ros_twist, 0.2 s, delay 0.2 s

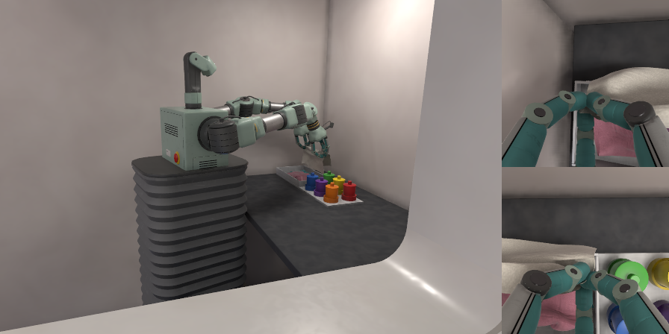R 727 10 1044, 46 -11 -88, -63 -74 -23, 6, tips 0 -3 146, -7 5 144, -19 9 143. L 776 220 1046, 44 14 -89, 29 -96 -1, 1, tips 0 9 147, 6 -2 148, -9 -5 147. Base. Camera -479 -1257 1396, 50 83 -24, 86 -52 1

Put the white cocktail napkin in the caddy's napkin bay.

right_twist: {linear: {x: 0.022, y: -0.001, z: -0.042}, angular: {x: 0.04, y: -0.08, z: 0.03}}
right_gripper: {position: 0.016}
right_thumb: {thumb_x: 0.000, thumb_y: 0.000, thumb_z: 0.000}
right_index: {index_x: 0.000, index_y: 0.000, index_z: 0.000}
right_middle: {middle_x: 0.000, middle_y: 0.000, middle_z: 0.000}
left_twist: {linear: {x: 0.026, y: -0.003, z: -0.040}, angular: {x: -0.02, y: -0.08, z: 0.00}}
left_gripper: {position: 0.027}
left_thumb: {thumb_x: 0.000, thumb_y: 0.000, thumb_z: 0.000}
left_index: {index_x: 0.000, index_y: 0.000, index_z: 0.000}
left_middle: {middle_x: 0.000, middle_y: 0.000, middle_z: 0.000}
cmd_vel: {linear: {x: 0.000, y: 0.000}, angular: {z: 0.00}}
